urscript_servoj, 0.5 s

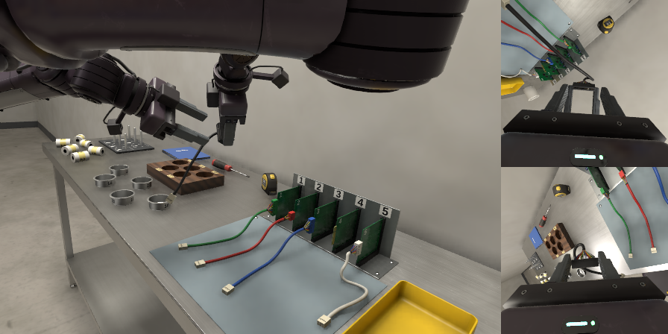R joints 58 87 -43 124 -68 -3 13, 495 -317 262, 56 21 -81, -74 -32 -59, 49. L joints 61 2 -74 101 -27 -57 40, 470 -268 267, 63 -65 -43, 74 33 59, 59. Torso joints 780. Camera -124 -493 378, 94 18 -29, 21 -98 6
servoj([1.0109, 1.5266, -0.7531, 2.1569, -1.1865, -0.0518, 0.2277]) # right
rq_move(141) # right
servoj([1.0584, 0.0380, -1.2943, 1.7633, -0.4633, -0.9960, 0.6914]) # left
rq_move(117) # left
set_torso([0.780])

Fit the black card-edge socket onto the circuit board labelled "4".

servoj([1.0106, 1.5274, -0.7532, 2.1566, -1.1856, -0.0509, 0.2272]) # right
rq_move(163) # right
servoj([1.0713, 0.0222, -1.3155, 1.7355, -0.4352, -0.9967, 0.6826]) # left
